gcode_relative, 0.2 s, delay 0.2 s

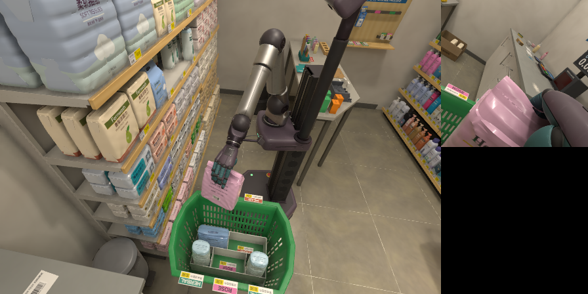R 346 444 1019, 15 27 -95, 36 88 31, 52, tips 16 17 125, 20 90 128, 4 78 126, -13 85 122, -28 86 109. Base. Camera 381 964 1702, -1 -72 -69, -100 0 2

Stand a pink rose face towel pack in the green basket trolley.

G91 G1 X-9.0 Y44.1 Z-23.7 A-2.0 B0.3 C4.8 S37.1
